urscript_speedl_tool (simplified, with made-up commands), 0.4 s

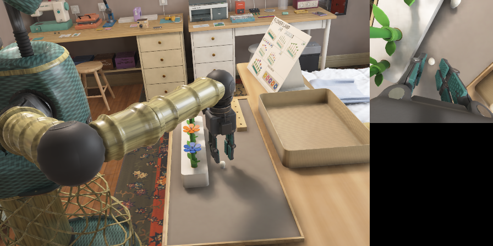R 62 605 872, 0 100 0, 96 0 26, 33. Base. Camera 673, -4 49 87, 100 9 0

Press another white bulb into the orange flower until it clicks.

speedl(in_tool([-0.004, 0.000, 0.065, 0.00, 0.00, 0.00]), a=5)
rq_move(180)
set_base([0.000, 0.000, 0.000])
